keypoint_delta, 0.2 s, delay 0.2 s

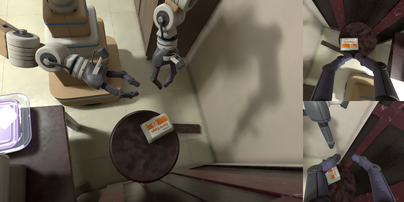R 27 494 204, 93 26 -26, -12 -46 -88, 27, tips 0 -40 146, 0 4 147. L 134 558 265, 12 88 -45, -88 -12 -47, 7, tips 0 12 146, 0 -11 146. Camera 1387, 15 93 33, 99 -16 0

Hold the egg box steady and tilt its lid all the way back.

R499498500498497494500504507t500508500i500500500 L499499500503500503495499499t500500500i500500500
